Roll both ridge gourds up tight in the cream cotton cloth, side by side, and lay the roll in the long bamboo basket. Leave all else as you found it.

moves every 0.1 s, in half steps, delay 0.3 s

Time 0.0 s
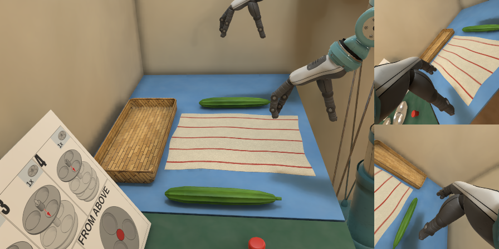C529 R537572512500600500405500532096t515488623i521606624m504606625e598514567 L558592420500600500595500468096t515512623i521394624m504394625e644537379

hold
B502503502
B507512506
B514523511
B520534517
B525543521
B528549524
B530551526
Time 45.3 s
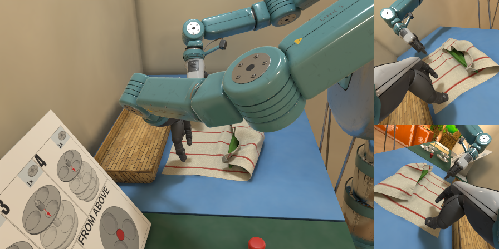C529 R503617487516599494474498404033t515514624i515579625m506544575e568557525 L490617431517598498479501402033t515486625i515420626m506456574e524552363

R467498510506502516500 L466496507504498515500
R484498502 L483498503501498507500
R496498500500500504500
R500500500
hold
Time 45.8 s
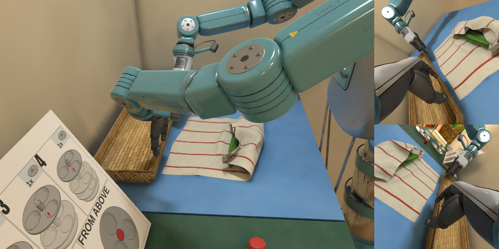C529 R489616491495600500471499404033t515514624i515579625m506544575e564554523 L475616435496600503481502402033t515486625i515420626m506456574e522550366

hold
R515510496 L515510496
R527520492 L526522492
R529534493e519516511 L524536491
R518544495 L516544494
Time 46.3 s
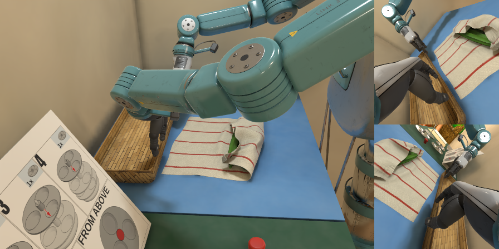C529 R489616491494600500471498404033t515514624i515579625m506544575e564555523 L475616435496600502482502402033t515486625i515420626m506456574e522549367

R510548498 L507548499
R503544499 L502542501
R500530500 L502530501
R500520500 L500518500
hold
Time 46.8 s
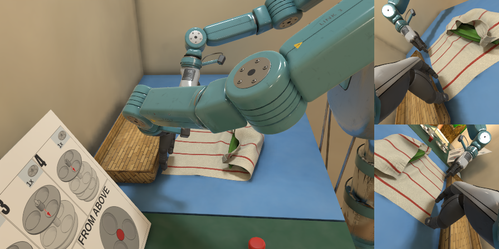C529 R494626489494600500471498404033t515514624i515579625m506544575e568559524 L480627433496600502482502402033t515486625i515420626m507456574e525554366

R500508500 Lt500499499
Lt500499499
L501510498502502501500t500498500
Rt500501501 Lt500498500i501500499
R502508501498500499500 L501510498500500500500
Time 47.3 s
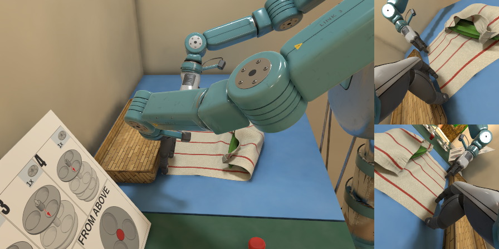C529 R494629489494600500471499404033t515514624i515579625m506544575e567559521 L480629433495600502482501402034t515487624i515420626m506456574e525555368

hold
hold
Rt500502500i500498500 L500510500t500498500i500502500
R500508500t500507499i501494500m500500498 Lt500493500i500507500m500500499
R499508497t500511499i501490499m500500497 L501510503t500488499i500511499m500500497
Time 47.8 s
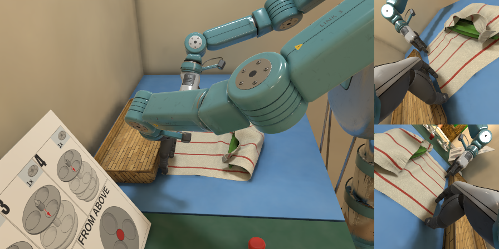C529 R494629489494600500471499404033t515513625i515579625m506544575e567559521 L480629433495600502481501402033t515486624i516420625m506456574e526555368

R500508496m500500497 L502510505t501485499i501513499
R499508493t501515498i501490498m500500497 Lt501485498i501510498m500500497
R499508493t501511499i500494500m500500497 L504510506t501485498i501508499m500500497
R499508493t501512498i500494499m500500497 L503508508t501487498i501506499m500500497
R501506494t501507499i500497500m500500497 L503508508t501490499i500505500m500500497
R501506494t501511498i501493498m500500497 L504508506t501492499i500504499m500500497
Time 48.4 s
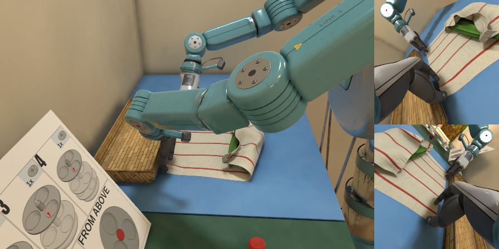C529 R494629489494600501471499404024t515518624i516570624m506544572e567559520 L480629434495600502481501402021t515481624i516432624m507456571e525555368

R501506494m500500497 L504506506t501493499i500504499m500500497
R499506493t501508499i500495499m500500497 Lt500493499i500504499m500500497
R498504495t501506499i500496500m500500497 L502506505i500504500m500500497
R500504496m500501498 L502506505t500494499m500499498
R500504496t500505499i500496499 L501506507i500503499
